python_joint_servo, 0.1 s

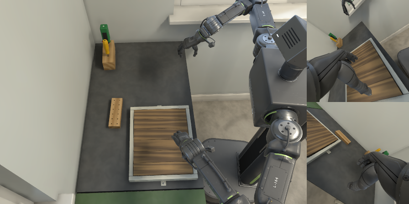R joints 84 94 -84 141 65 -62 45, 395 -298 1032, 0 0 -100, 99 14 0, 57, tips 13 5 104, 18 74 105, 3 74 105, -10 74 102, -23 74 92. L joints 80 75 -88 129 94 -51 -20, 393 189 984, 0 2 -100, -35 94 2, 81, tips 13 11 103, 18 -89 104, 4 -89 106, -11 -90 102, -24 -87 86. Torso joints 746. Base. Camera 473 627 1993, 6 -54 -84, -99 -10 0
right.servo_j([1.473, 1.634, -1.463, 2.456, 1.143, -1.085, 0.794])
right.gripper.move(0.057)
right.move_thumb(0.013, 0.005, 0.104)
right.move_index(0.018, 0.074, 0.105)
right.move_middle(0.003, 0.074, 0.105)
right.move_ring(-0.010, 0.074, 0.102)
right.move_little(-0.023, 0.074, 0.092)
left.servo_j([1.403, 1.309, -1.542, 2.253, 1.644, -0.890, -0.346])
left.gripper.move(0.081)
left.move_thumb(0.013, 0.011, 0.103)
left.move_index(0.018, -0.089, 0.104)
left.move_middle(0.004, -0.089, 0.106)
left.move_ring(-0.011, -0.090, 0.102)
left.move_little(-0.024, -0.087, 0.086)
torso.move(0.746)
base.move(0.000, 0.000, 0.000)

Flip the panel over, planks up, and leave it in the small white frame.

right.servo_j([1.473, 1.632, -1.463, 2.454, 1.142, -1.086, 0.794])
right.gripper.move(0.056)
right.move_little(-0.023, 0.076, 0.091)
left.servo_j([1.385, 1.506, -1.519, 2.281, 1.781, -0.892, -0.519])
left.move_thumb(0.012, 0.011, 0.103)
left.move_middle(0.004, -0.089, 0.105)
left.move_little(-0.024, -0.088, 0.086)
